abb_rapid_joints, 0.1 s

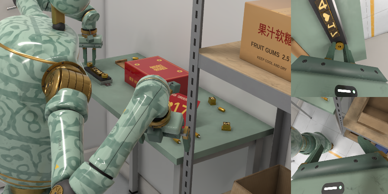R joints -9 57 65 134 -123 137 -75, 324 -387 981, 32 43 -84, 80 -60 0, 110. L joints 53 110 -60 101 -101 81 -140, 331 607 850, 0 1 -100, -94 35 1, 25. Torso joints 209. Base. Camera -57 -1398 1581, 28 87 -40, 95 -30 2
T_ROB_R: MoveAbsJ [-9.2,57.2,65.1,134.5,-122.5,137.2,-75.1], vmax, fine, tool0;
T_ROB_R: g_MoveTo 110.0;
T_ROB_L: MoveAbsJ [52.7,110.1,-60.1,100.7,-100.8,80.8,-140.4], vmax, fine, tool0;
T_ROB_L: g_MoveTo 25.1;
Set_torso [208.6];
Set_base [0.0,0.0,0.0];

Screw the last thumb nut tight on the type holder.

T_ROB_R: MoveAbsJ [-9.2,57.2,64.9,134.5,-122.6,137.1,-75.0], vmax, fine, tool0;
T_ROB_L: MoveAbsJ [51.9,109.7,-59.6,100.2,-100.4,80.8,-156.7], vmax, fine, tool0;
T_ROB_L: g_MoveTo 0.1;
Set_base [0.0,-0.1,0.0];
